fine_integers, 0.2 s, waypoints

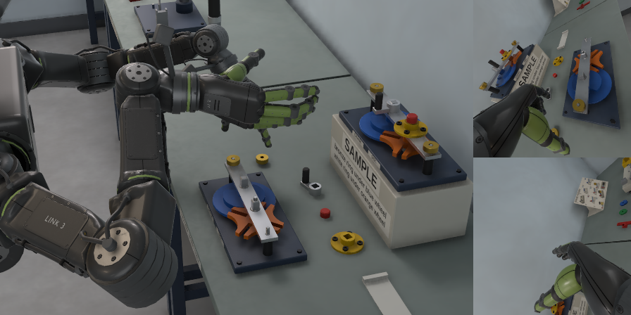R 489 -224 482, 90 44 4, 43 -88 -21, 96, tips 15 -12 123, 21 106 124, 4 106 125, -13 107 122, -28 104 102. L 550 206 113, 0 0 -100, -62 78 0, 72, tips 15 12 123, 15 -106 123, 6 -44 74, -10 -40 66, -21 -39 59. Base. Camera 143 -1241 1027, 22 81 -54, 96 -26 -1
48896,-22407,48244,-18908,-2265,-18653,9600,1494,-1203,12306,2111,10564,12424,394,10632,12533,-1255,10667,12163,-2815,10435,10223,54982,20584,11347,-10389,29632,27,7196,1473,1208,12282,1533,-10605,12334,580,-4371,7423,-982,-4001,6593,-2133,-3913,5948,0,0,0

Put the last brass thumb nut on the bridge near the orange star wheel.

48882,-22415,48247,-18901,-2271,-18663,9600,1492,-1200,12307,2112,10562,12425,393,10631,12533,-1256,10666,12164,-2816,10434,10224,56308,21733,9541,-12056,29003,38,5411,1473,-492,12482,1433,-8705,12534,579,-4339,7449,-987,-4013,6560,-2112,-3913,5949,0,-5,-1
